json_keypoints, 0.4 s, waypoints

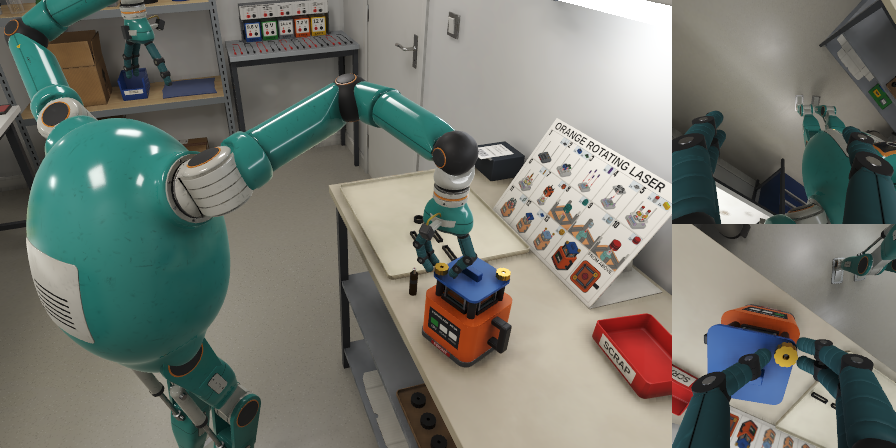R 220 -599 183, 0 0 -100, 6 100 0, 27, tips 0 -23 145, 12 22 147, -12 22 146. L 300 300 391, 0 0 -100, 0 -100 0, 126, tips 0 75 145, 12 -74 147, -12 -74 147. Base. Camera -486 -869 772, 67 49 -55, 57 -82 -3
{"right": {"points": [220.1, -599.2, 303.3, 218.6, -622.6, 183.3, 221.6, -575.4, 183.4], "thumb": [0.0, -22.8, 145.1], "index": [11.5, 21.8, 146.6], "middle": [-11.5, 21.5, 146.5]}, "left": {"points": [300.0, 300.5, 510.7, 299.8, 227.3, 390.8, 299.9, 373.4, 390.6], "thumb": [0.0, 75.1, 145.4], "index": [11.5, -74.1, 146.5], "middle": [-11.5, -74.1, 146.5]}, "base": [0.0, 0.0, 0.000]}

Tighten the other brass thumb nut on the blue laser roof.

{"right": {"points": [221.8, -598.4, 303.4, 239.3, -614.2, 183.4, 204.2, -582.2, 183.4], "thumb": [0.0, -22.9, 145.1], "index": [11.5, 21.3, 146.5], "middle": [-11.5, 21.1, 146.4]}, "base": [-0.1, 0.0, 0.000]}
